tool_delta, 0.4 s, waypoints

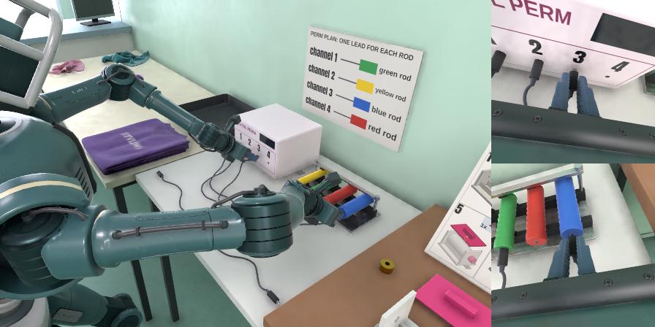R 238 622 741, 64 63 45, 58 0 -82, 12. L 19 622 1045, 63 63 45, 58 0 -81, 13. Base. Camera 1481, 0 53 85, 100 1 0

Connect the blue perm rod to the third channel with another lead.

R508500510500501500488 L509501510500501500487 B500500500
